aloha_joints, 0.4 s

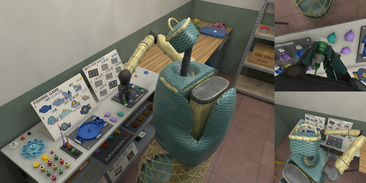R joints 102 14 78 129 -90 -78 127, 441 128 103, 7 -1 -100, 22 97 0, 29. Torso joints 622. Camera -512 903 1137, 57 -55 -61, -67 -74 3
[1.784, 0.242, 1.359, 2.247, -1.569, -1.357, 2.216, 0.26, 0.622]

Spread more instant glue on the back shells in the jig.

[1.653, 0.421, 1.439, 2.228, -1.340, -1.228, 2.311, 0.00, 0.618]
